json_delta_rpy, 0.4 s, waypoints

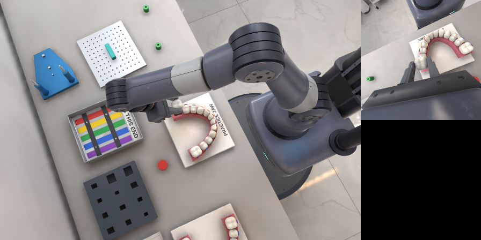R 399 -155 970, -60 9 -80, 14 99 1, 33. Base. Camera 512 128 1868, -11 -25 -96, -91 41 0

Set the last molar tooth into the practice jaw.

{"arm": {"position": {"x": -0.7, "y": 0.0, "z": -22.8}, "grip": 0.00}, "base": {"forward": -0.1, "left": -0.1, "turn_left": 0.0}}
